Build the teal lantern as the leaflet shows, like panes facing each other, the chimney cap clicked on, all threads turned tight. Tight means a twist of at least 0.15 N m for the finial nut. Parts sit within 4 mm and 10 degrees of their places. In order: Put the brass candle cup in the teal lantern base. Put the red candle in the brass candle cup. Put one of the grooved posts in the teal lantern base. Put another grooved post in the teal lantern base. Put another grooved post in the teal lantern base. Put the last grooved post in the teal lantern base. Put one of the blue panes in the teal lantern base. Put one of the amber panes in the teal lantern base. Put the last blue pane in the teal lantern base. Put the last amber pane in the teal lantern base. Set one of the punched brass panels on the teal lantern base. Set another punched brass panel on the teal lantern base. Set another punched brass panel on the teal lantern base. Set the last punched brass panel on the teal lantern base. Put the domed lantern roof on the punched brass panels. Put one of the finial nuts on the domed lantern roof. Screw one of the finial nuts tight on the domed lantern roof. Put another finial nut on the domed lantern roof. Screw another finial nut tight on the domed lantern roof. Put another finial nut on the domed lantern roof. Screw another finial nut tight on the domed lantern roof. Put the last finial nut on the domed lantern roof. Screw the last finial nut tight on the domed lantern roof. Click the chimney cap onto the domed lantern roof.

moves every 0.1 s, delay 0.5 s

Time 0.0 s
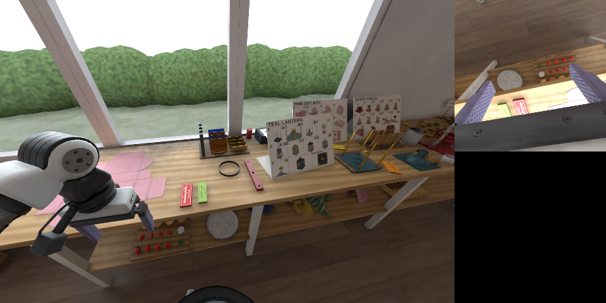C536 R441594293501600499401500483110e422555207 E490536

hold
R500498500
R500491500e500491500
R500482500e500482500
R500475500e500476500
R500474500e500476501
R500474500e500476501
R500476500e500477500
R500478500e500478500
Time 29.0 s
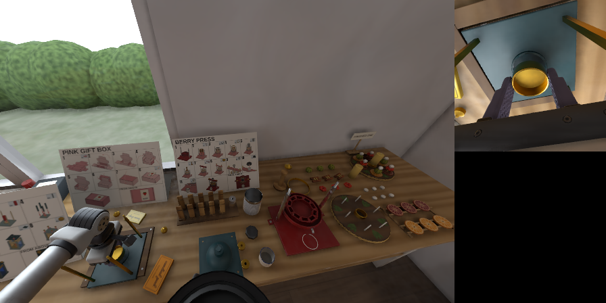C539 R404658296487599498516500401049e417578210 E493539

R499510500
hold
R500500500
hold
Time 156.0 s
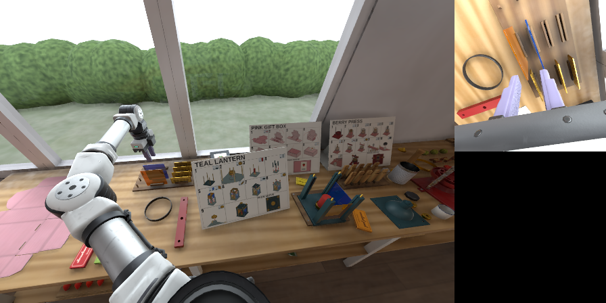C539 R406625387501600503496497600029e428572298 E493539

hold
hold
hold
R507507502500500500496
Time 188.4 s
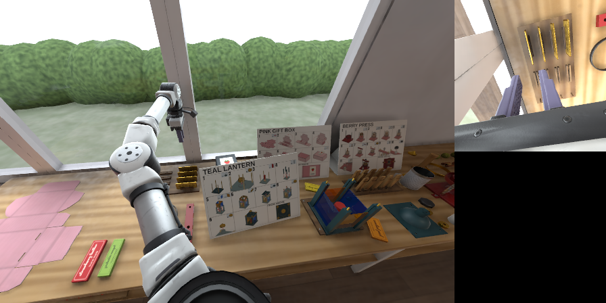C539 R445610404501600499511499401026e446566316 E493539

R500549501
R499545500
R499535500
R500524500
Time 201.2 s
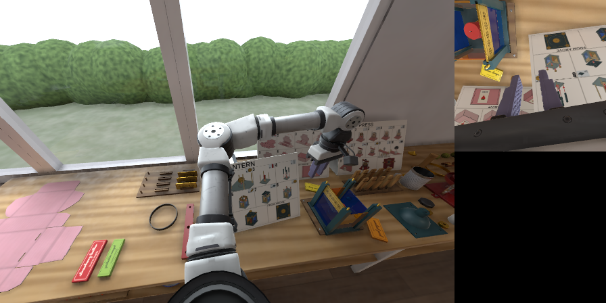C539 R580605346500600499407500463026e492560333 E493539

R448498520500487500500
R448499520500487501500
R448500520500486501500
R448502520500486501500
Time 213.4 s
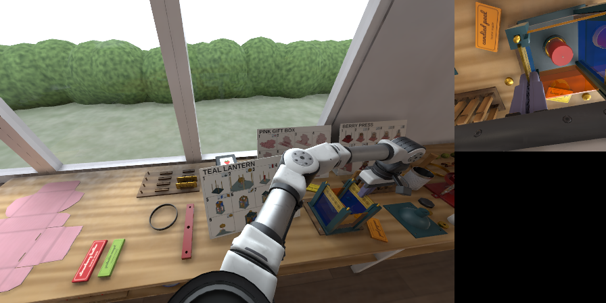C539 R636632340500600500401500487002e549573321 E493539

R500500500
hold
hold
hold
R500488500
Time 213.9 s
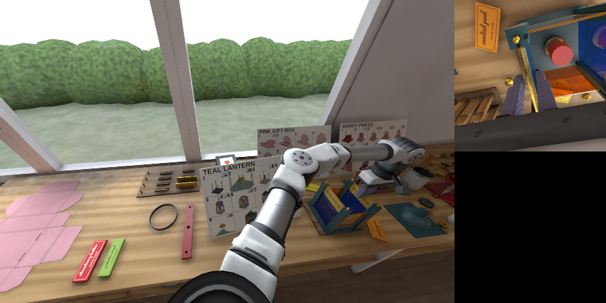C539 R636632340500600500401500487018e548573321 E493539

R498474500500500500508
R490462502500498500500
R478459505500495500500
R463465510500492500500
R452476512499489501500
R446482514499487501500
R445484514499487500500
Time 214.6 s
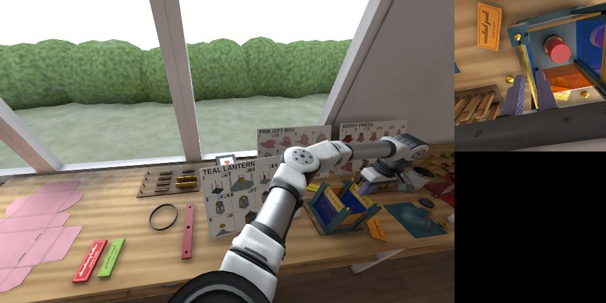C539 R636625340500600500401500487018e547569322 E493539

R445484514500487500500e446493512
R445484513500487500500
R445484513499487501500
R445484514499487501500
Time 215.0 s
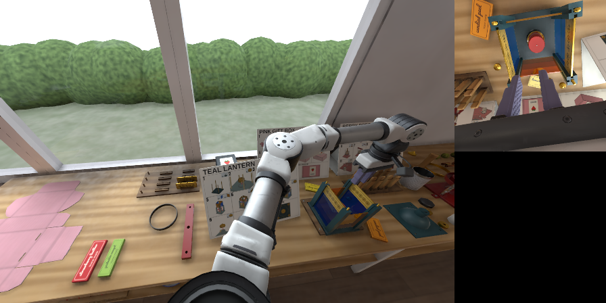C539 R622613344500600500403500477026e535563327 E493539

R444486514499487501500
R444488514500487500500
R444490514500488500500
R444493514499488500500
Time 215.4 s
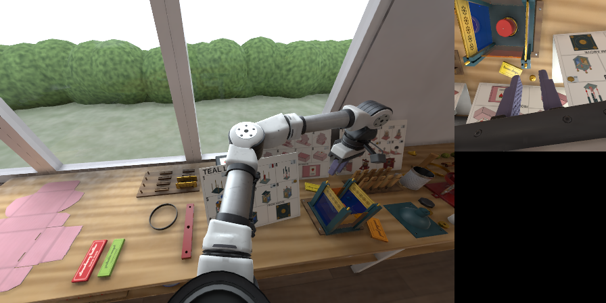C539 R600606349500600500409500459026e512559332 E493539

R444496514499487501500
R443498514500487501500
R443499514500487501500
R443500514500487500500
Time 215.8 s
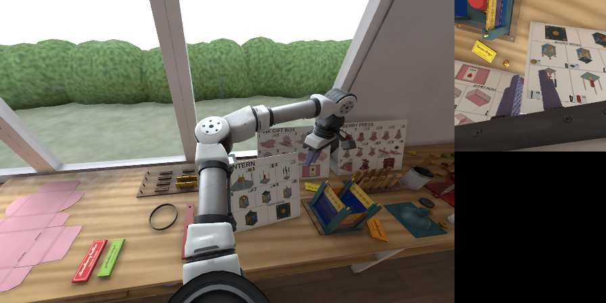C539 R576600355500600500418500443026e491555331 E493539

R443500514499487500500
R443501515499487500500
R443503514500488500500
R443506514500488501500
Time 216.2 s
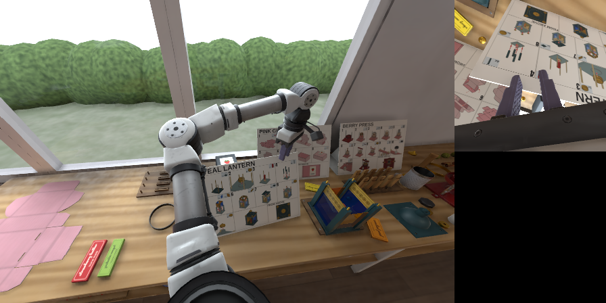C539 R553597360500600499430500429026e471554326 E493539

R444511514500487501500
R446516514500486500500
R447521514500487500500
R448524513500487500500
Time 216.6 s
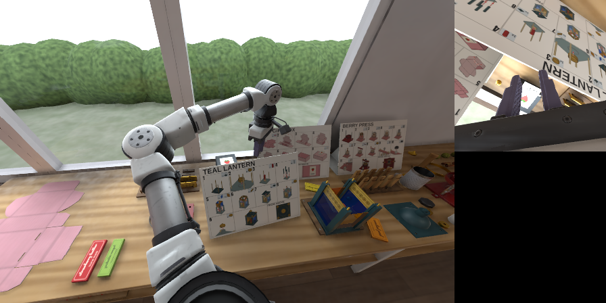C539 R529597366500600499445499417026e455555319 E493539

R449527512500487501500
R449527513500487501500
R449527513500488500500
R449527512500488500500
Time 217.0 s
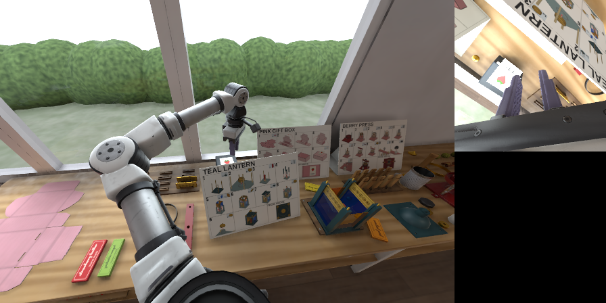C539 R506602372501600499461499408026e442558310 E493539

R450527512500487500500
R450527512500487501500
R452530512501487500500
R455534511501488500500
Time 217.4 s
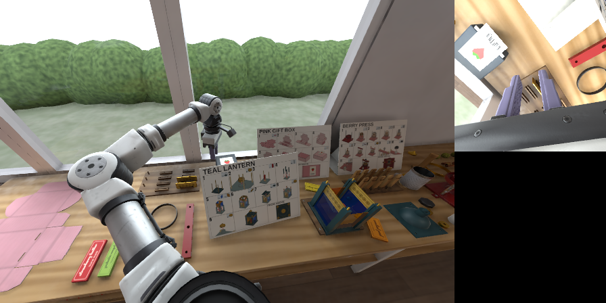C539 R485612377500600499479499402026e434564304 E493539

R464540509500491500500
R474544506500494501500
R487540504
R495529502
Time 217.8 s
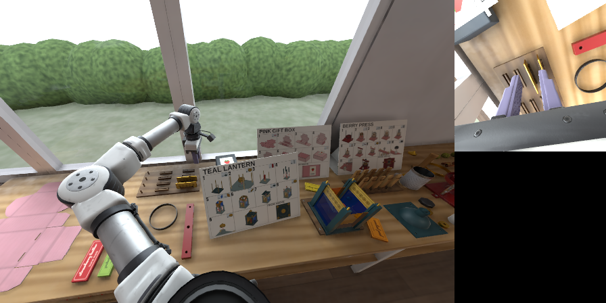C539 R461625382501600498499498400026e428572299 E493539

R499515500
hold
hold
hold
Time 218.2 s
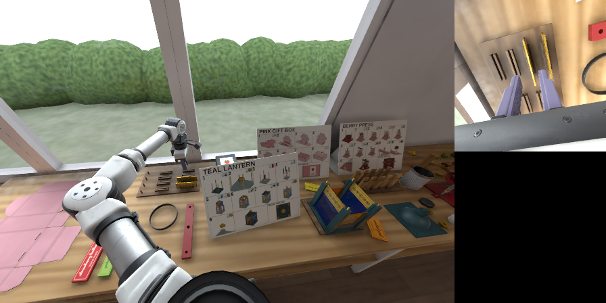C539 R448642385501600499511499401026e428580298 E493539

R500508500500500500496
R500517500
R499524500
R499524500
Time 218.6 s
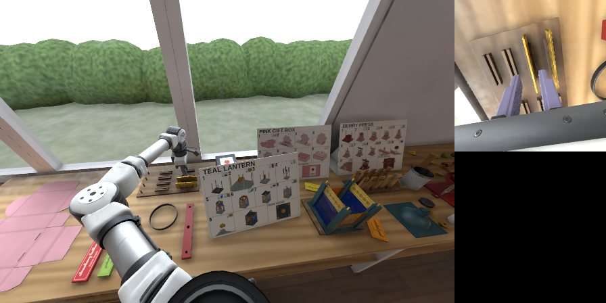C539 R447648386501600499511499401026e428582299 E493539

R500521499
R500517500
R500510500
hold
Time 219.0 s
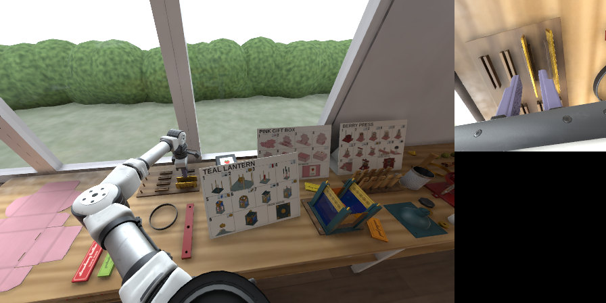C539 R447652386501600499511499401022e428584299 E493539

R500500500
R500500500500500500478
hold
hold
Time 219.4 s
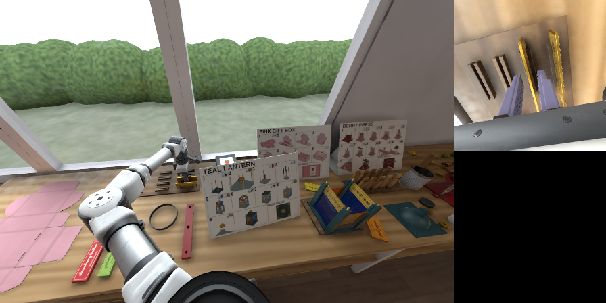C539 R447661385501600499511499401022e428589299 E493539

hold
hold
hold
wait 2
R500488500e499498499
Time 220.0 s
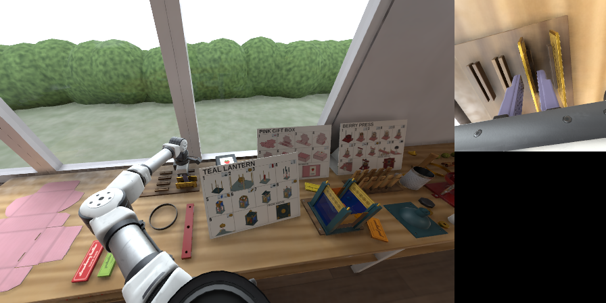C539 R447661385501600499511499401008e428589299 E493539

R500474500
R500459500
R501449500
R505444499
R511444498
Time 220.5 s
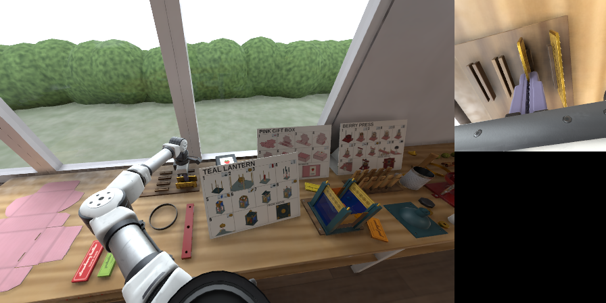C539 R447661385501600499511499401002e428588299 E493539

R521448496
R530453494
R539459492
R544464492
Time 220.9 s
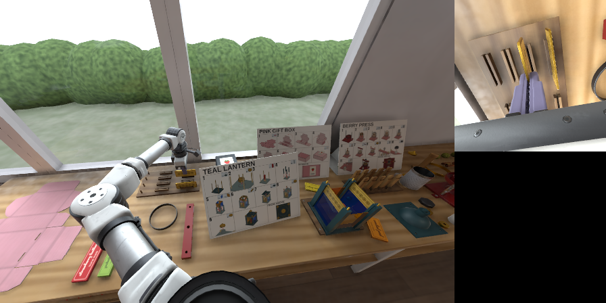C539 R447643386501600499511499401002e427579298 E493539

R547468491
R549470491
R549470491
R549470491
